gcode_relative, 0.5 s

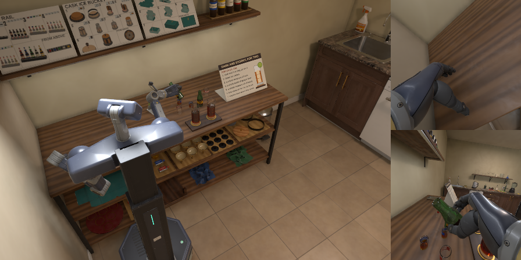R 569 -517 228, 48 -57 -67, -23 -82 53, 38, tips 15 19 124, 24 72 125, 7 73 125, -10 43 56, -22 42 51. L 379 312 63, 0 -4 -100, -100 4 -1, 96, tips 15 12 123, 21 -106 124, 4 -106 125, -13 -107 122, -28 -104 102. Base. Camera -966 129 1328, 66 -34 -67, -48 -88 -3

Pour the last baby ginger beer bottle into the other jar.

T1 G91 G1 X100.8 Y19.6 Z-34.6 A9.6 B-14.3 C8.7 S23.5
